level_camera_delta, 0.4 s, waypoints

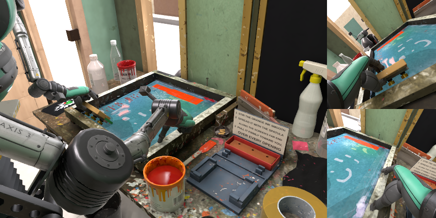R -4 512 713, -26 92 28, 70 -2 72, 96, tips 15 -12 123, 23 106 124, 6 106 125, -10 40 66, -22 39 60. L -325 509 897, 26 95 19, -67 32 -67, 14, tips 15 -33 123, 25 -61 125, 7 -63 124, -10 -43 56, -22 -42 51. Base. Camera 597, -3 51 86, 100 7 0

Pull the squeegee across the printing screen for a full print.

R499509498497500503500t500500500i500500500m496498502r500500500l500500500 L506485510496500506486t507454470i494527487m498526488r500501500l500500500 B500500500
